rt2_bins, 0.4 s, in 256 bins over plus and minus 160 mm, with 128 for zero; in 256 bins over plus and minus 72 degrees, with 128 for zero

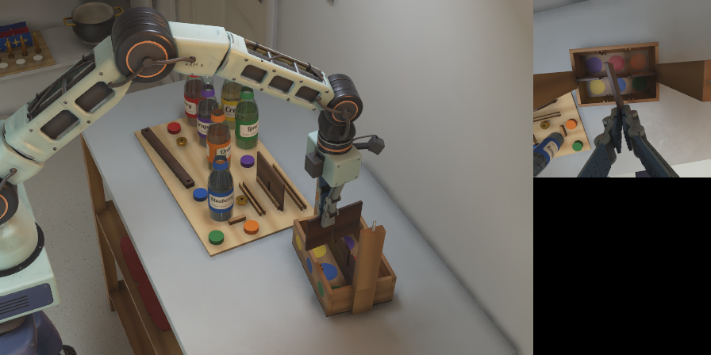R 619 -113 195, -1 0 -100, 7 -100 0, 4. Base. Camera 35 -1055 1309, 32 66 -68, 91 -41 3

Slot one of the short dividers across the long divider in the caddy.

0 147 109 124 128 128 111 255 128 128 128
